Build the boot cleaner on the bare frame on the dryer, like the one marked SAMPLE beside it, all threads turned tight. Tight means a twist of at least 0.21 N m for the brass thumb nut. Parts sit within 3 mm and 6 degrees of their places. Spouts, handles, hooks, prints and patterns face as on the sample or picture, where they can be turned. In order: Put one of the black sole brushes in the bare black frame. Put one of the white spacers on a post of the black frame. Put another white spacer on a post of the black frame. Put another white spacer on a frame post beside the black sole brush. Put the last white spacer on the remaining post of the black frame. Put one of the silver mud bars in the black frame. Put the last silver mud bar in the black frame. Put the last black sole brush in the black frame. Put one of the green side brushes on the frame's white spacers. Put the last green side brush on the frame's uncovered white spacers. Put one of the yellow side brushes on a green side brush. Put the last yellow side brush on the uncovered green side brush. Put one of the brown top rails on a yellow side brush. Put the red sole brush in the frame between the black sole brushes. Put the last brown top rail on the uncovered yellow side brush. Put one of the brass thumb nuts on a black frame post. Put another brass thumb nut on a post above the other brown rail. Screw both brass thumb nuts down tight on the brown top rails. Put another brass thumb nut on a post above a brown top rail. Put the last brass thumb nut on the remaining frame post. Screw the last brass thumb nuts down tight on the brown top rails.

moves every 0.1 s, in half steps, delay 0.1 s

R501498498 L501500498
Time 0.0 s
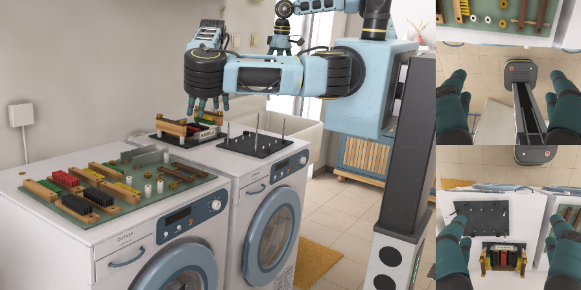C518 R556559645500600500442500418112t519434631i519566631m481566631r481434631e632494632 L494577552500600500558500582112t519566631i519434631m481434631r481566631e492540477

R510498491506500507500
R520500482514500519500
R533500472521500531500
R545498460526500538500
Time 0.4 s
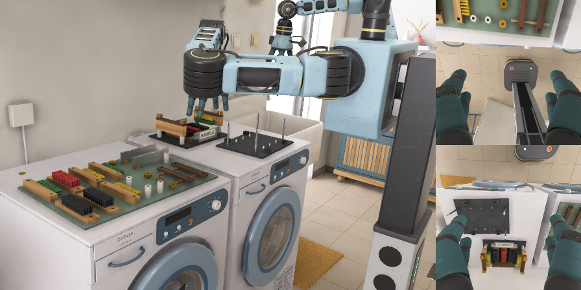C518 R559559643489599508442500418112t519434631i519566631m481566631r481434631e639494631 L494577551500600500558500582112t519566631i519434631m481434631r481566631e492540477

R547498455529500542500
R546500456529500542500
R531502464524500533500
R518500474
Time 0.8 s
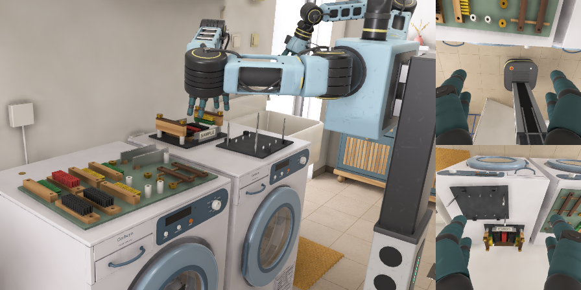C518 R565559637470593521442500419112t519434631i519566631m481566631r481434631e658502630 L495577551500600500558500582112t519566631i519434631m481434631r481566631e492540477

hold
hold
R501500498500500500500
hold
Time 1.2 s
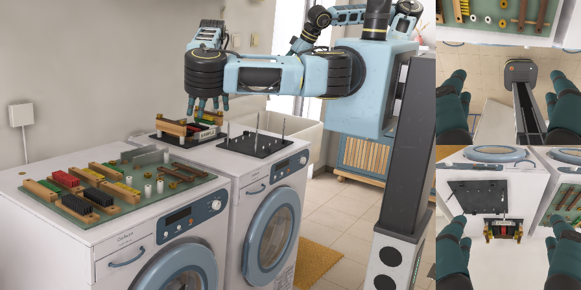C518 R565559636467591524442500419112t519434631i519566631m481566631r481434631e660503629 L494577552500600500558500582112t519566631i519434631m481434631r481566631e492540477

hold
hold
R503498503498502501500e500512508
R505500511493506504500e509524510
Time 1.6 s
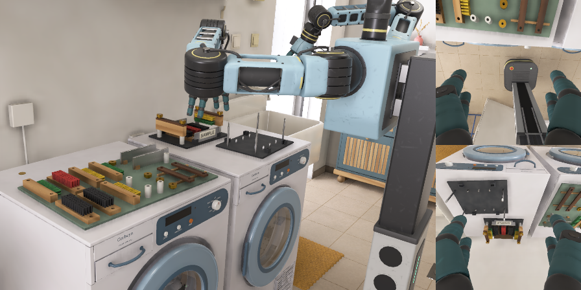C518 R566559636467591523442500419112t519434631i519566631m481566631r481434631e660504629 L494577551500600500558500582112t519566631i519434631m481434631r481566631e492540477

R510502522486512510500e518544513
R515506531479518514500e528564517 L502498499
R516516535470524517500e532590524
R510530528461524517500e521612531
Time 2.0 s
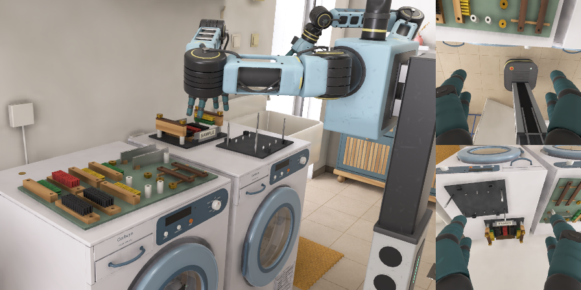C518 R567560641462591517436488424112t519434631i519566631m481566631r481434631e665513632 L494577551500600500558500582112t519566631i519434631m481434631r481566631e492540477

R493546512453518518500e502630537
R469558488450508514500e471642546
R439566455446496509500e436654552
R414568419451482502500e397646553
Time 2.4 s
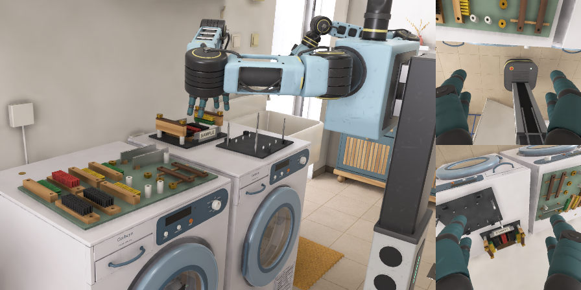C518 R562569639455589491433459438112t519434631i519566631m481566631r481434631e663535639 L494577552500600500558500582112t519566631i519434631m481434631r481566631e492540477

R391562381457466496500e358624549
R382550349471452487500e325586542
R384540329488444481500e303548530
R400530325507440475500e296508515
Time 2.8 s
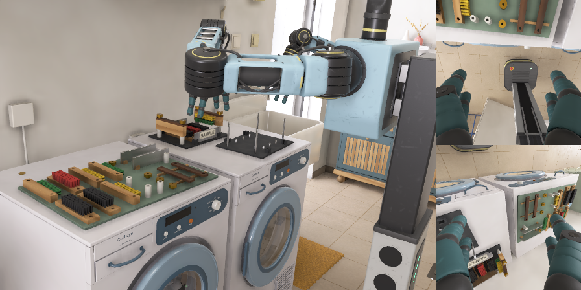C518 R544578616467588466447453429112t519434631i519566631m481566631r481434631e638552646 L494577552500600500558500582112t519566631i519434631m481434631r481566631e492540477

R423526335523440472500e301474497
R447524357535444471500e318446482
R466524387545450475500e341430469
R479522421548460478500e368426461
